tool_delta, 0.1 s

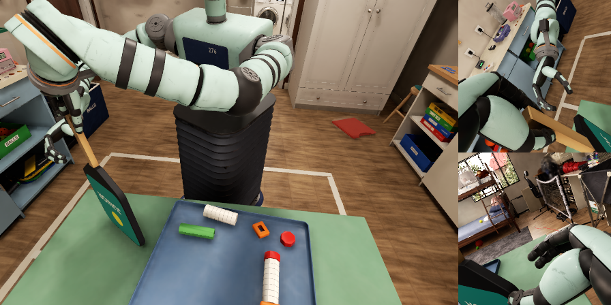R -370 386 470, 74 34 -58, -61 0 -79, 42, tips 13 12 105, 18 66 106, 3 67 105. L -293 262 402, 0 100 0, 79 0 -61, 8, tips 13 -23 104, 14 -50 106, 6 -38 53. Base. Camera 599, 3 62 79, 100 -5 0

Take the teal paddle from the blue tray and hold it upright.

R499500500500500500501t500500500i500500500m501500500 L494513502500500500492t502483495i502516494m500500500
